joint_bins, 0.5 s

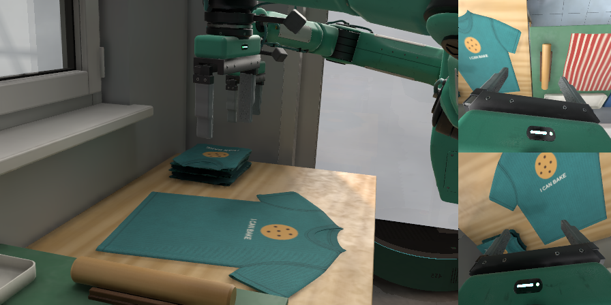R joints 99 10 -85 85 -82 97 -104, 575 52 1008, 0 0 -100, 0 100 0, 110. L joints 16 111 1 119 117 -94 29, 389 465 1079, 1 -2 -100, -2 100 -2, 110. Torso joints 545. Base. Camera 45 1070 1219, 47 -84 -26, -87 -50 4

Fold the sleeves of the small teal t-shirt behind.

128 128 128 128 128 128 128 255 158 102 88 111 119 133 137 255 128 128 128 128
